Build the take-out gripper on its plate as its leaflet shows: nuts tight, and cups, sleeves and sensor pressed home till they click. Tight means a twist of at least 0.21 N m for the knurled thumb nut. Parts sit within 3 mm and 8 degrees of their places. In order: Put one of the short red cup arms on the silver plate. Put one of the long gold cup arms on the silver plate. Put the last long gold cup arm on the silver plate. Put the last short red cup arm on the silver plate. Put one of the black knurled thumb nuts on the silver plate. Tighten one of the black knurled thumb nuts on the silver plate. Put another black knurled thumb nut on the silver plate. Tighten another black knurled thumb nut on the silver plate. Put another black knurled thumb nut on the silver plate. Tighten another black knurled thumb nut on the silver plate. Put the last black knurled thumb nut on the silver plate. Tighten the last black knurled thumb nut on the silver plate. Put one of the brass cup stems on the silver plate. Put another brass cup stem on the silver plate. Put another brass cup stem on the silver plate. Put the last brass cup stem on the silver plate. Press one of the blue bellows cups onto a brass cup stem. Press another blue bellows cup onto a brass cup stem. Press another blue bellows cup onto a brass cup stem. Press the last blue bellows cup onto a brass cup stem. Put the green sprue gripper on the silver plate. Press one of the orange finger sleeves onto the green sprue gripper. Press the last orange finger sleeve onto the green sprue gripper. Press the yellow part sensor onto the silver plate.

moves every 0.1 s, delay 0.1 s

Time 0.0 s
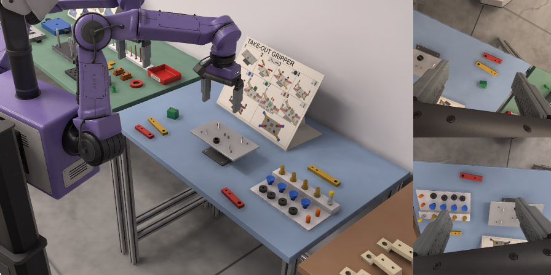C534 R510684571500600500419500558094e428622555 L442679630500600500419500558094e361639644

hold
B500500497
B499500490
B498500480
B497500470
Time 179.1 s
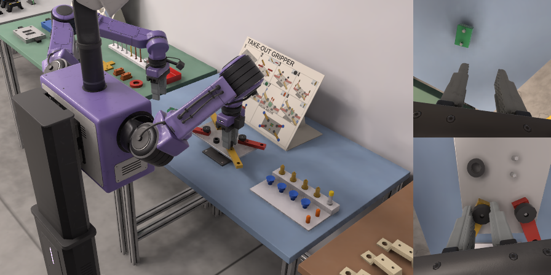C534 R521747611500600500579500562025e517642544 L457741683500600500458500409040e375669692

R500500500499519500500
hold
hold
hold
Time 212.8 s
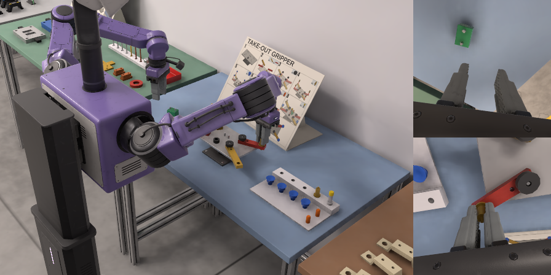C534 R549746614500600500435500576012e530659538 L457741683500600500458500409040e375669692

R500501500500500500519
hold
hold
hold
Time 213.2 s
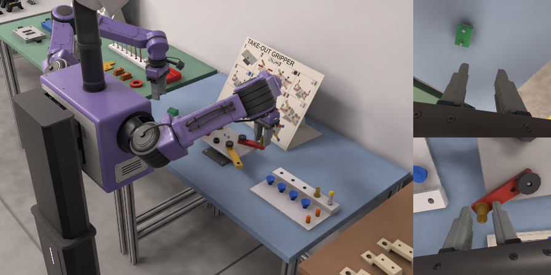C534 R549746614500600500435500576031e530659538 L457741683500600500458500409040e375669692

R499492500
R499479500e498494495
R506471492e498492487
R517473479e500495476
R531484463e503502467
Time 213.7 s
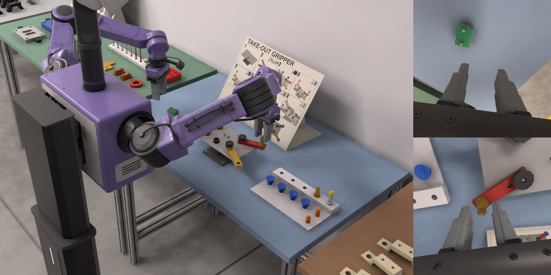C534 R550739612501600500435500576031e529657533 L457741683500600500458500409040e375669692

R541497451e505510460
R547507444e505515459
R549512442e504518460
R549513441e502519464
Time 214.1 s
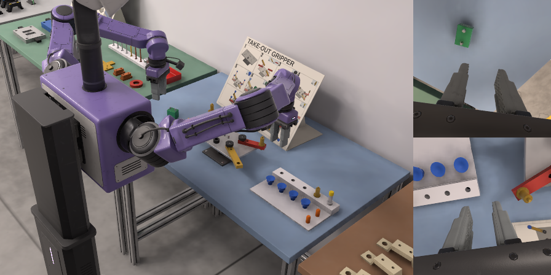C534 R564737594500600501435499576031e531661518 L457741683500600500458500409040e375669692

R549512441e501520468
R547516444e501521474
R544522447499500500500e502520482
R534525459e502517489
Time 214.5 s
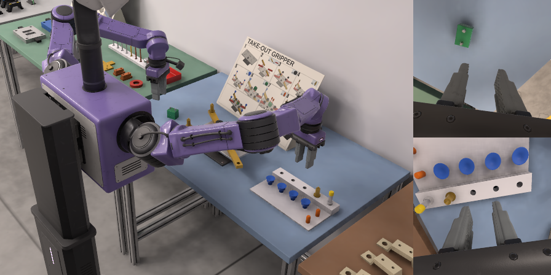C534 R582743572500600501435499576031e531669507 L457741683501600500458500409040e375669692

R519522477
R507514492
R501506500
hold
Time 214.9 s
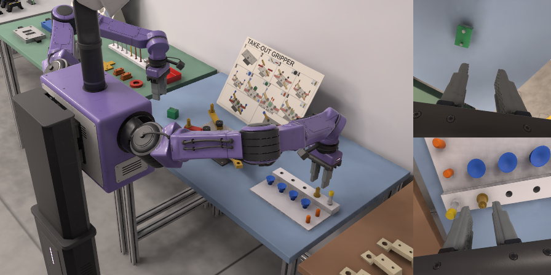C534 R589750563500600500435500576031e531672506 L457741683500600500458500409040e375669692

hold
hold
R500510500
R500519500
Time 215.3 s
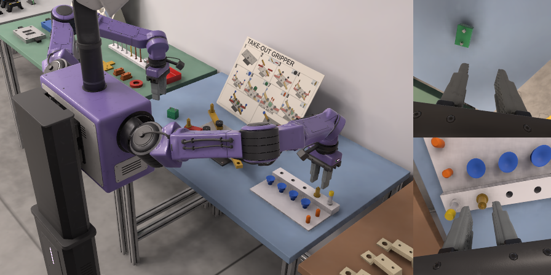C534 R589750563500600500435500576031e531672507 L457741683500600500458500409040e375669692

R500525500
R500523500
R500515500
hold
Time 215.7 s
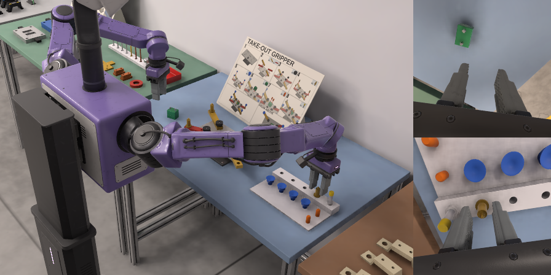C534 R588759564500600500435500576031e533675508 L457741683500600500458500409040e375669692

hold
hold
hold
R500500500500501500469
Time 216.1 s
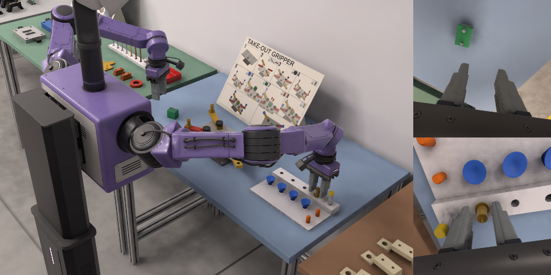C534 R588760564500600500435500576031e533675508 L457741683500600500458500409040e375669692

hold
hold
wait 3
R500497500
R500486500
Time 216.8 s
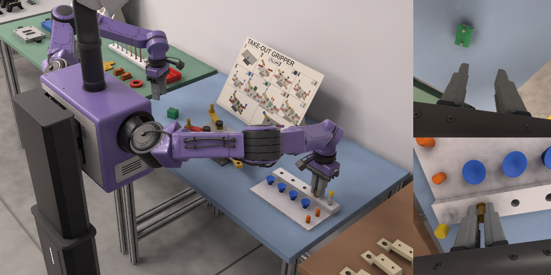C534 R588760564500600500436500577013e533674508 L457741683500600500458500409040e375669692

R497474501
R485465505e493491486
R469464511
R451469517
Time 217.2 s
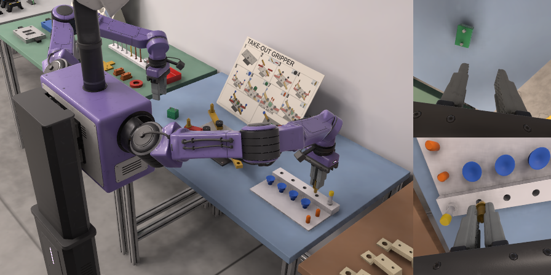C534 R584749565501600500436500577013e530671504 L457741683500600500458500409040e375669692

R438476521
R431480524e491489488
R429482525e493488495
R429483525e495486501
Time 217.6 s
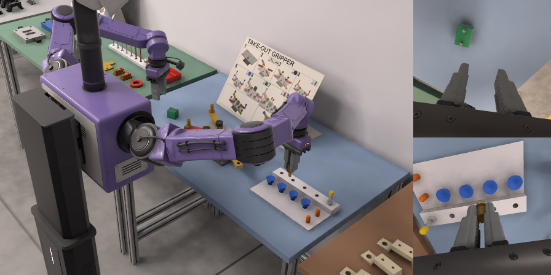C534 R560740575501600500436501577013e527667499 L457741683500600500458500409040e375669692

R429484525
R431487524
R436491522
R451501516e499487516
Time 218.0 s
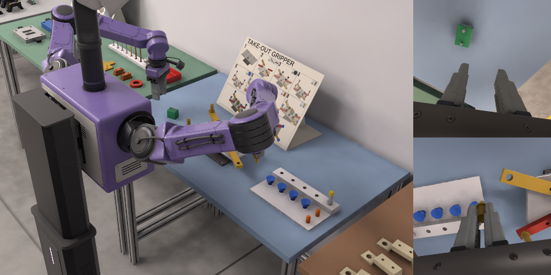C534 R535735584501600500436501577013e525659504 L457741683500600500458500409040e375669692

R469510510
R485513505
R495509502
hold
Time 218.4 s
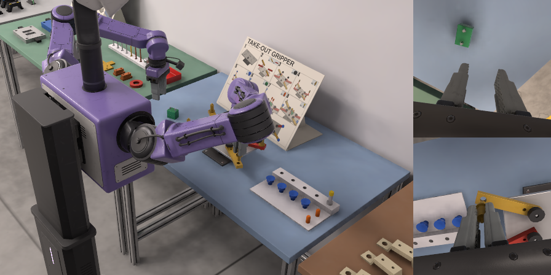C534 R527739587500600500436500577013e526657507 L457741683500600500458500409040e375669692

R499501500
hold
hold
hold
hold
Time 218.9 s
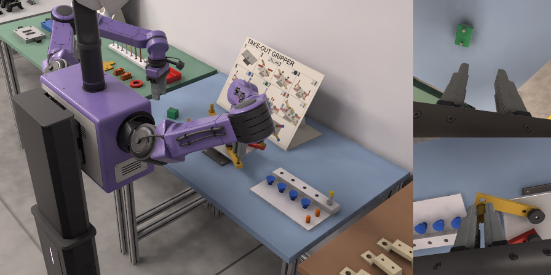C534 R527739587500600500436500577013e526658507 L457741683500600500458500409040e375669692

R500501500
R500503501
R500505501
R500506500
R500506500
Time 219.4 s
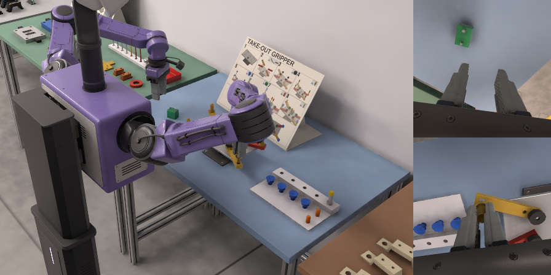C534 R527740587500600500436500577013e526658508 L457741683500600500458500409040e375669692

R500506500
R500506500
R500507500
R499507500
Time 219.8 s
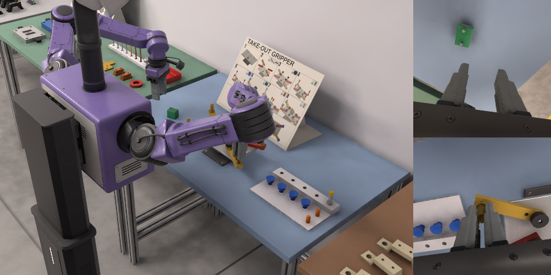C534 R527743587500600500436500577013e527658509 L457741683500600500458500409040e375669692

R500506500
R500506500
R500506500
hold
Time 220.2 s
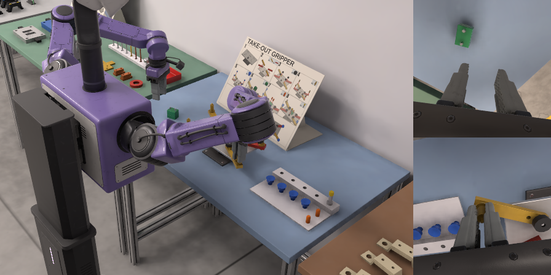C534 R527745587500600500436500577013e527659510 L457741683500600500458500409040e375669692

hold
hold
R500501500500500500529
hold
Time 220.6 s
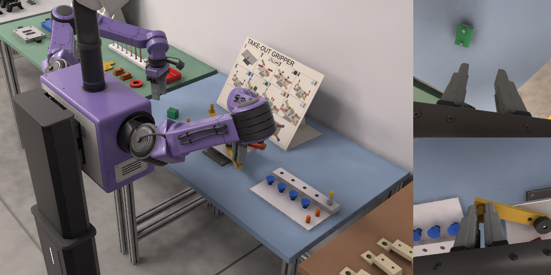C534 R527746587500600500436500577014e527659510 L457741683500600500458500409040e375669692

hold
hold
R500492500
R500479500e496496493
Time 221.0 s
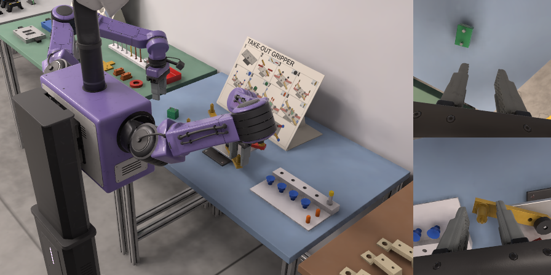C534 R527745587500600500436500577042e527659510 L457741683500600500458500409040e375669692

R503468499500497500500e494495489
R508465498500492500500e494496489
R522476497500481500500e499504490
R539495496500467500500e506516493
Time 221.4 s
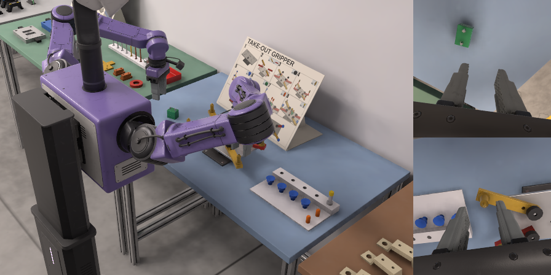C534 R530734587500600500428500569042e525658505 L456741683501600500458500409040e375669692

R551517494499458500500e511526497
R554533494499456500500
R546543494500462500500
R533549496500472499500
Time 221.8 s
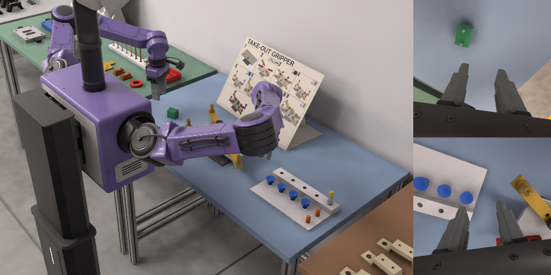C534 R549743584499600500403499523042e530667506 L457741683500600500458500409040e375669692

R519543497500483499500
R509530499
R503515500
R500506500501500499500
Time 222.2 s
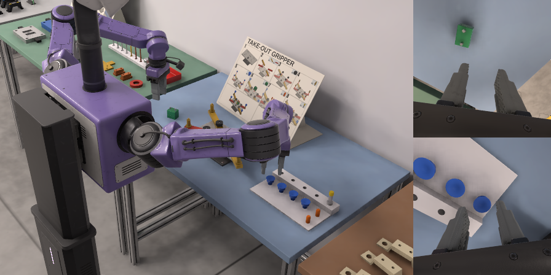C534 R554756583499600499400499508042e532672508 L457741683500600500458500409040e375669692

hold
hold
hold
R500508501
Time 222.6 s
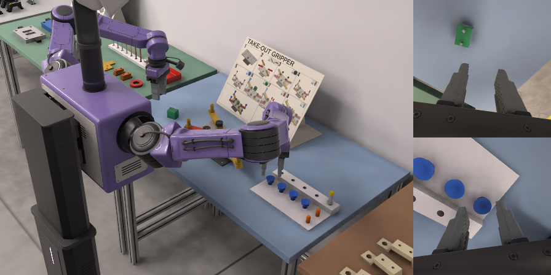C534 R554756583500600500400500508042e532672508 L457741683500600500458500409040e375669692

R500516501e503507504
R500521500e504510505
R500518500
R500511500
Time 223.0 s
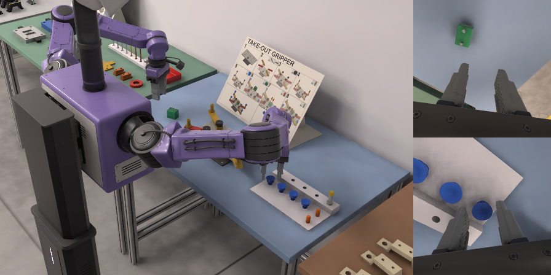C534 R554763584500600500400500509042e533675509 L457741683500600500458500409040e375669692

hold
hold
hold
R500500500500500500460
R500500500500500500460
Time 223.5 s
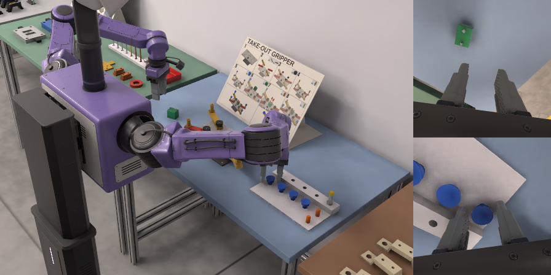C534 R554764584500600500400500508041e533675509 L457741683500600500458500409040e375669692

R500500500500500500472
hold
hold
hold
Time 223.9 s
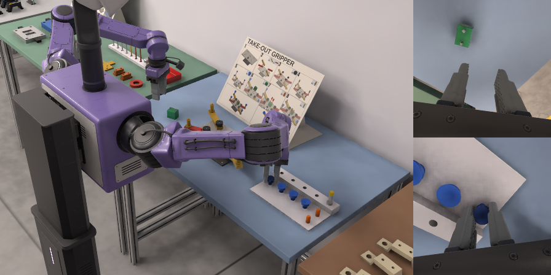C534 R554764584500600500400500509023e533675510 L457741683500600500458500409040e375669692

R500496500
R500488500
R500473500
R500455500
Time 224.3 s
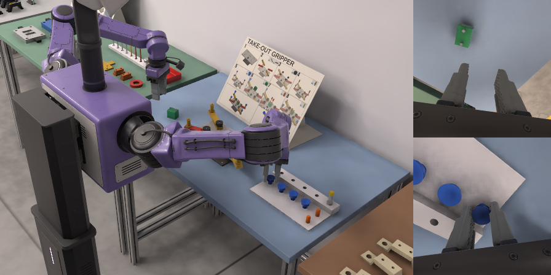C534 R554761584500600500400500508026e532673508 L457741683500600500458500409040e375669692

R496443506
R490439515e494478504
R482449530e497475521
R474464545e500475538
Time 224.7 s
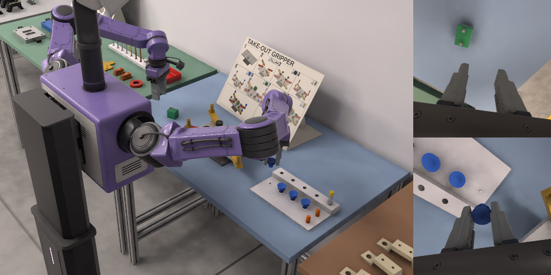C534 R552741587500600501400500509027e530666509 L457741683500600500458500409040e375669692

R468479556e500476551
R464488561e498480556
R463491562e494485558
R463492561e491488559
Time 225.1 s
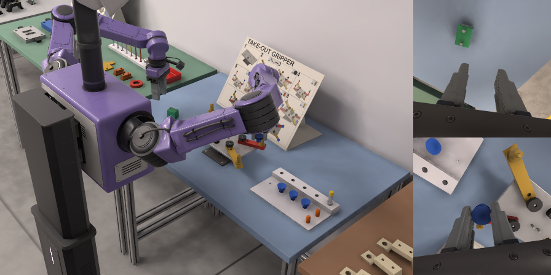C534 R541733608500600499400500508028e530657530 L457741683500600500458500409040e375669692

R463492561e487492558
R463493561e484495558
R463493562e480499558
R464492562e476502558
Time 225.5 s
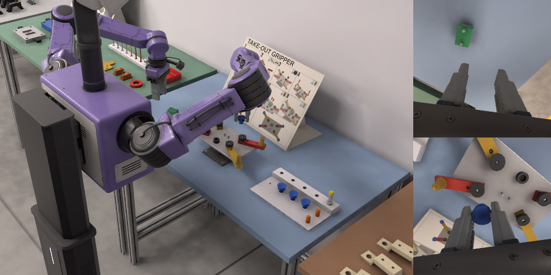C534 R528730630500600499400500508028e524655552 L457741683500600500458500409040e375669692

R464493562e472506557
R464493561e468511556
R465498559e466516553
R468506554e465522549
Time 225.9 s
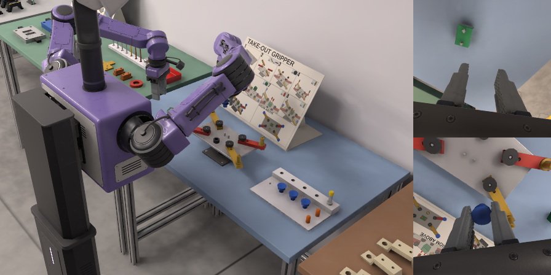C534 R515727654500600499400500508028e513659574 L457741683500600500458500409040e375669692

R475513542
R486519525
R495518511
R500512503
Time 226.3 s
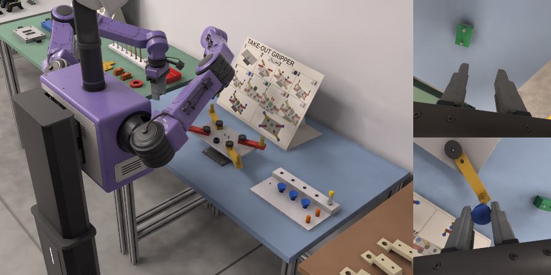C534 R506732668500600499400500508028e506666585 L456741684500600500458500409040e375669692

R500506500
hold
hold
hold
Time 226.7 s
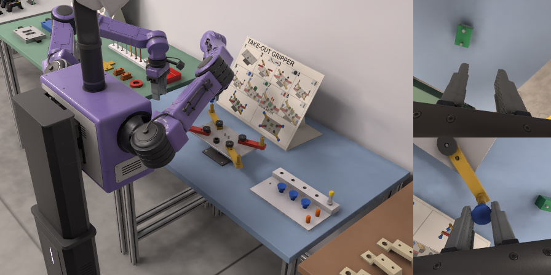C534 R506734668500600500400500509028e506666585 L457741683500600500458500409040e375669692

hold
hold
hold
R501500500
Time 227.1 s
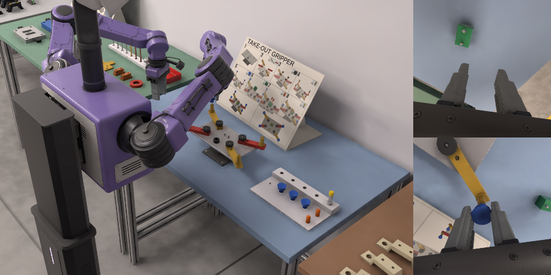C534 R507734668500600500400500508028e506666585 L457741683500600500458500409040e375669692

R501502501
R501504501499500500500
R501505501
R501505500
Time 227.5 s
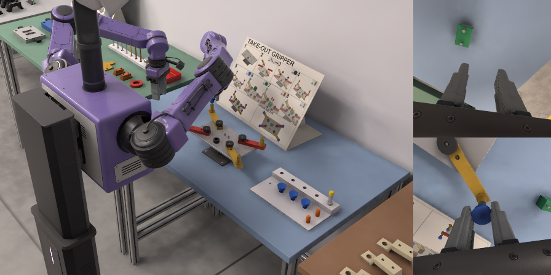C534 R507736668500600499400500508028e505667586 L457741683500600500458500409040e375669692

R500506500
R500506500
R500506500
R500505500
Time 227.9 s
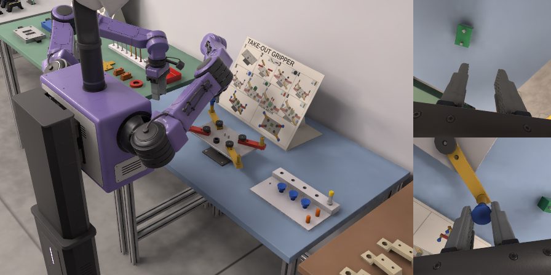C534 R507738669500600499400500509028e505668586 L457741683500600500458500409040e375669692

R500504500
R500505500
R500507500
R500508500
R500510500
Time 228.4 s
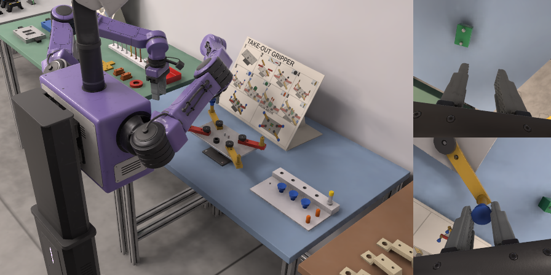C534 R507738668500600500400500509028e505668586 L456741683501600500458501409040e375669692

R500511500
R500512500
R501501501
hold
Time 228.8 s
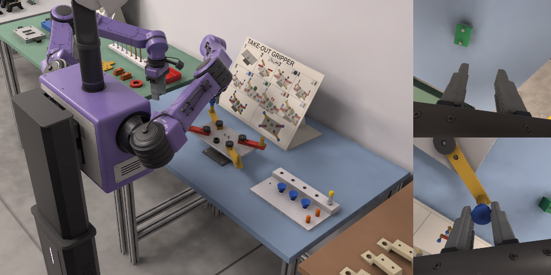C534 R507738668501600500400501509028e505668586 L456741683501600500458501409040e375669692

hold
R500501500
hold
hold
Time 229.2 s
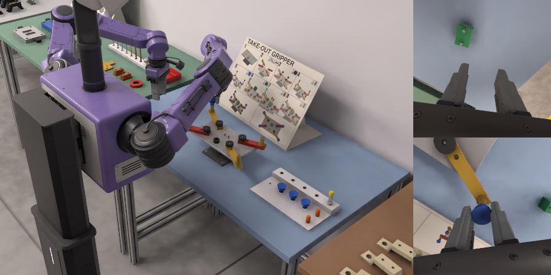C534 R507738669500600499400500509028e505668586 L457741683501600500458500409040e375669692

R500501500500500500514
hold
hold
hold
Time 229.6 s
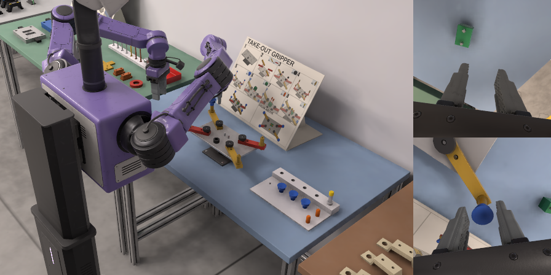C534 R507738669500600499400500508042e505668586 L457741683500600500458500409040e375669692

R500496499
R500488499
R504479493
R513472478
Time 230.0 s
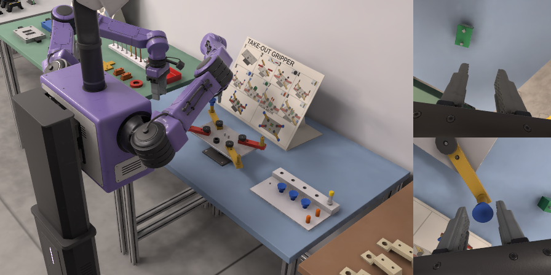C534 R507735668500600499400500508042e505666585 L457741683500600500458500409040e375669692

R524475461e528473463
R533488447e536476452
R537501440e538484446
R539509437e535489443
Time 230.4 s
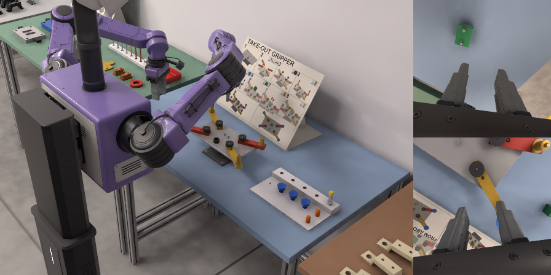C534 R517729651501600500400501509042e517657568 L457741683501600500458500409040e375669692

R538510437e531494442
R538511437e526498442
R537510437e522502442
R538511436e518505441
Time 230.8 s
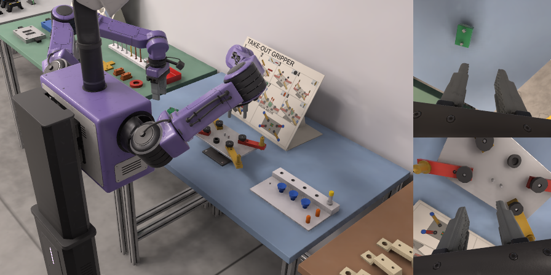C534 R531733627500600500400500509042e527656546 L457741683501600500458500409040e375669692

R538511436e515509441
R539511437
R539511437
R538511437e503519442
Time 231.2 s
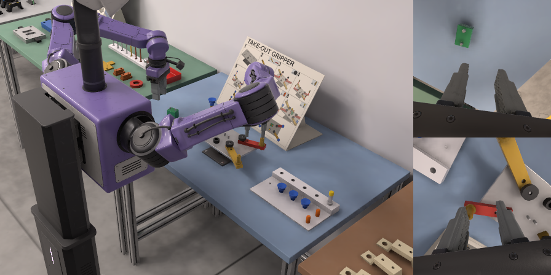C534 R545737604500600500400500509042e530659524 L457741683501600500458500409040e375669692

R538512437
R537517438
R534526445500500500500
R525541457
